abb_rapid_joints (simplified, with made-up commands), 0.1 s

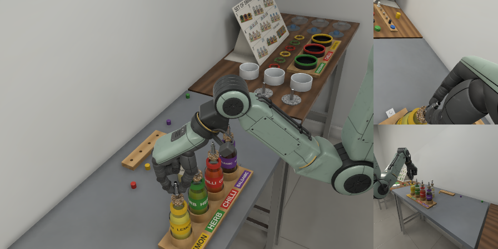R joints -40 1 133 0 -95 3, 407 307 205, 0 4 -100, 78 62 3, 0, tips 19 42 148, 22 67 150, 8 54 76, -14 51 67. Torso joints 763. Base. Camera -27 702 810, 56 -58 -59, -75 -66 -6
MoveAbsJ [-40.2,1.1,132.7,0.3,-95.3,2.7], v10, fine, tool0;
g_MoveTo 0.0;
Set_thumb [19.1,41.5,148.4];
Set_index [21.8,66.8,150.4];
Set_middle [7.8,54.2,75.6];
Set_ring [-13.5,51.4,67.3];
Set_torso [763.2];
Set_base [0.0,0.0,0.0];

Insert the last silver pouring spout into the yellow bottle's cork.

MoveAbsJ [-40.2,0.7,132.2,0.3,-94.6,2.7], v30, fine, tool0;
Set_thumb [20.4,53.2,144.4];
Set_index [23.8,54.0,146.1];
Set_middle [7.8,54.1,75.4];
Set_ring [-13.5,50.6,67.8];
Set_base [-0.1,0.0,0.0];
